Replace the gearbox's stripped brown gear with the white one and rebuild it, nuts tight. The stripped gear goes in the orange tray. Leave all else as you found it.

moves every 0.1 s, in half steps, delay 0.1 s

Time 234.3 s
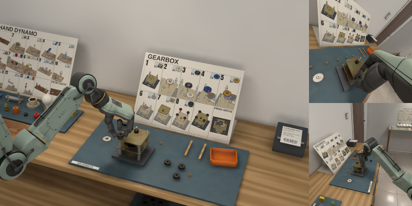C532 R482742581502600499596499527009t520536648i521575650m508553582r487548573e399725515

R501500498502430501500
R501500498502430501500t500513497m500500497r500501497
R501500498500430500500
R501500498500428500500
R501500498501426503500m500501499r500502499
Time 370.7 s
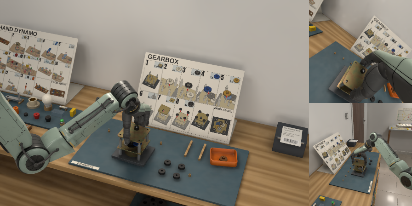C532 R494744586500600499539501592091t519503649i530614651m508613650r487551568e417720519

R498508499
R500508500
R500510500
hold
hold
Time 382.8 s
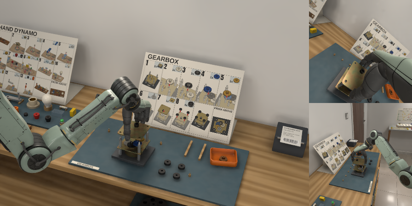C532 R494740586501600499537500593091t520503649i531613651m508613650r487551567e418719519

R500508500
R500508500
R498510499
R498508499
R500508500
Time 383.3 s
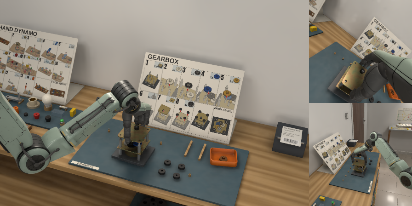C532 R494743586501600499537500593091t520503649i531613651m508613650r487551567e417720519

R500508500
R500510500
R500508500
R498506499
R498504499
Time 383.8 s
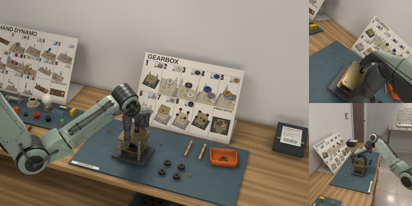C532 R494746586501600499537500593091t520503649i531613651m508613650r487551567e417720518

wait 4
Rt500511501i499496501m500492500
Rt500503500i500499500m500498500
Rt500499500i500501500m500501500
R500500500
Ri500501500m500501500
Rt500499500i500501500m500501500
Rt500497500i500503500m500503500
Rt500492500i500505500m500506500r500498504
Ri500505500m500505500r500497507
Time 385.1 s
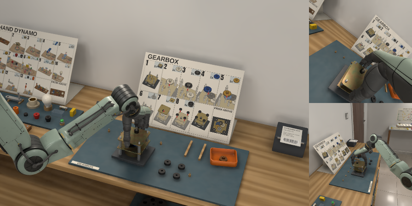C532 R494747586501600499537500593099t520498649i531617651m508616650r487551567e416720518

Rr500498509
Rt500499500r500499507
Ri500499500r500500505
R500498500r500500503
R500492500i500501499
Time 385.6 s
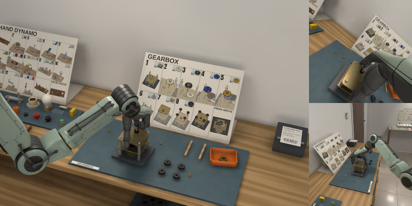C532 R494747586501600499537500593108t519492649i531618651m508620650r487548578e416720518

R500484500r500500501
R500474500
R500468500
R500474500
R500484500
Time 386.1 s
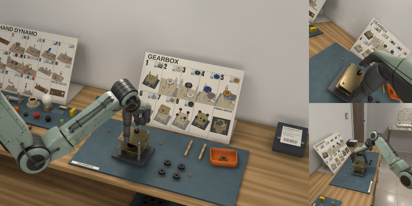C532 R494742586501600499537500593106t519492649i530615652m508620650r487548580e418720519

R500492500
hold
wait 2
Ri500506498m500498500
Rt500498500i497507498m498480497
Rt500497499i493509497m498447477
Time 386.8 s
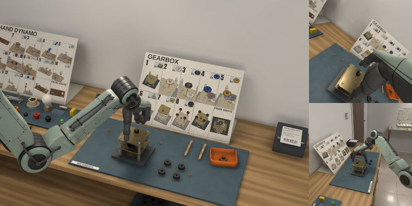C532 R494740586501600499537500593106t519492649i530616652m508618650r487548580e419719520

Rt500496499i492508497m499442456
Rt500496499i493505498m501459451
Rm501485469
Rm501496487
Rm501499493
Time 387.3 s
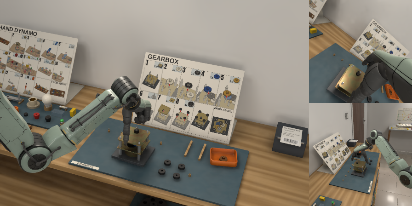C532 R494740586501600499537500593082t519487647i520625648m507552596r487548580e419719520

Ri499496501m500500495
R500496500t500504501i500492502
R500492500t500507501i500489501
R500486500t500509501i500489500
R501482498t500510500i500490500
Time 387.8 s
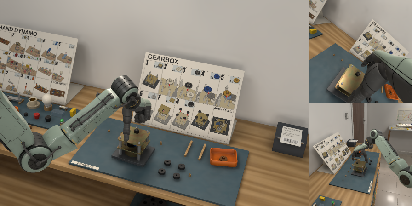C532 R494738586501600499537500593071t520493649i520614650m507552590r487548580e419719520

R505484496t500510500i500490500
R510490492500504500500t500510500i500490500
R517498487500506500500t500510500i500490500
R523504481500508500500t500511500i500490500
R530510476502512501500t500511500i500489500
